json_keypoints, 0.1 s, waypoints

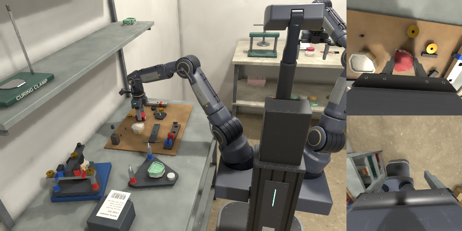R 418 -152 311, 0 0 -100, 0 -100 0, 110. L 197 686 32, 0 0 -100, 100 6 0, 49. Base. Camera -953 124 799, 81 26 -53, 27 -96 -7
{"right": {"points": [418.6, -152.3, 431.1, 418.3, -87.4, 311.0, 418.3, -217.4, 311.1]}, "left": {"points": [196.9, 686.4, 152.3, 231.0, 688.2, 32.3, 162.5, 684.1, 32.4]}, "base": [0.0, 0.0, 0.000]}

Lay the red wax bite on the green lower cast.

{"right": {"points": [418.2, -152.9, 431.1, 418.0, -87.9, 311.1, 418.0, -217.9, 311.1]}, "left": {"points": [196.9, 686.0, 176.1, 229.6, 687.9, 56.1, 164.3, 684.0, 56.1]}, "base": [0.1, 0.2, 0.000]}
